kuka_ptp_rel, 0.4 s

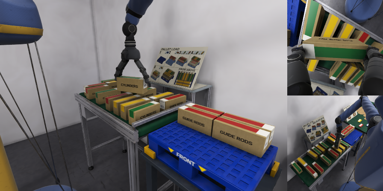R joints 87 79 -117 132 -67 -20 52, 431 -456 199, 0 1 -100, 6 100 1, 152, tips 0 -97 173, 15 97 174, -15 96 174. Torso joints 920. Base. Camera -343 -879 372, 87 39 -30, 41 -91 -2

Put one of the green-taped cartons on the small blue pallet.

PTP_REL {A1 -2.02, A2 13.82, A3 2.03, A4 -2.66, A5 1.32, A6 1.93, A7 4.91}
